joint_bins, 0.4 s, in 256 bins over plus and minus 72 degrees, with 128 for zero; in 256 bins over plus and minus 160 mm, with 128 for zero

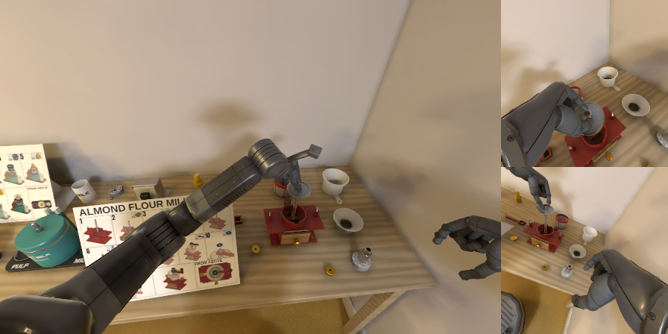R joints 109 91 -108 121 93 -51 19, 386 -330 282, -7 25 -97, 97 26 0, 37, tips 15 11 124, 15 83 126, 6 44 74, -9 40 66, -22 39 60. L joints 53 13 -46 92 29 -78 63, 567 -16 241, 5 -42 -91, -100 -8 -1, 7, tips 15 -31 124, 15 -61 126, 7 -45 62, -10 -43 55, -22 -42 51. Torso joints 347. Base. Camera 80 17 690, 75 19 -63, 24 -97 0

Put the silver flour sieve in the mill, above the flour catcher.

128 128 128 128 128 128 128 99 128 128 128 128 128 128 128 128 128 128 128 128 128 128 128 125 128 127 126 126 132 128 0 128 128 128 128 128 128 128 128 128 128 128 128 128 128 128 128 128 128 128
